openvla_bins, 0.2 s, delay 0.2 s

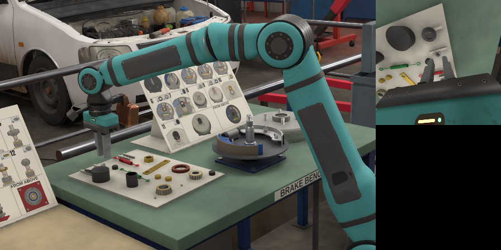R -245 81 1825, 5 95 30, -70 -18 69, 21. Camera 1466, -5 -95 -30

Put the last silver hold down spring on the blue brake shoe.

129 137 131 128 128 128 48
